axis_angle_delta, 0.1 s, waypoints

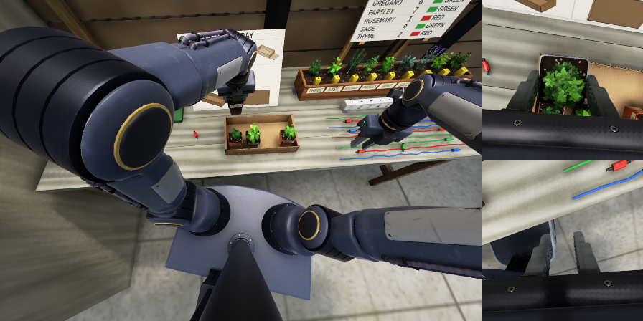R 359 -336 162, 0 0 -100, 0 -100 0, 26. L 447 110 201, 32 12 -94, 32 -95 -1, 54. Base. Camera 29 10 642, 38 7 -92, 18 -98 0

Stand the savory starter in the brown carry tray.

right position: 0.0 0.0 0.0; rotation: -0.10 0.99 -0.09 0.5
left position: -4.3 -13.1 -1.0; rotation: -0.33 -0.04 -0.94 1.0; gripper: 4.5
base: 0.0 0.0 0.0
